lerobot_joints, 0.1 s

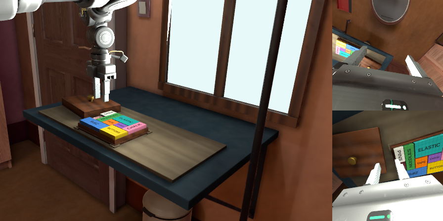R joints 97 15 -114 77 -70 12 -10, 598 -168 91, -1 0 -100, -32 -95 0, 41. L joints 129 7 -85 128 -71 36 -141, 316 34 338, 0 0 -100, 0 100 0, 110. Torso joints 686. Camera -203 -779 407, 86 38 -34, 42 -90 5
{"right_j1.pos": 97.1, "right_j2.pos": 15.2, "right_j3.pos": -113.7, "right_j4.pos": 76.5, "right_j5.pos": -70.2, "right_j6.pos": 12.0, "right_j7.pos": -9.5, "right_grip.pos": 37, "left_j1.pos": 128.8, "left_j2.pos": 7.1, "left_j3.pos": -84.6, "left_j4.pos": 127.9, "left_j5.pos": -71.1, "left_j6.pos": 35.7, "left_j7.pos": -141.1, "left_grip.pos": 100, "t1.pos": 686.0}

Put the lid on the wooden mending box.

{"right_j1.pos": 95.9, "right_j2.pos": 6.0, "right_j3.pos": -114.6, "right_j4.pos": 63.3, "right_j5.pos": -71.0, "right_j6.pos": 15.9, "right_j7.pos": -10.9, "right_grip.pos": 37, "left_j1.pos": 128.8, "left_j2.pos": 7.2, "left_j3.pos": -84.6, "left_j4.pos": 128.0, "left_j5.pos": -71.1, "left_j6.pos": 35.7, "left_j7.pos": -141.1, "left_grip.pos": 100, "t1.pos": 686.0}
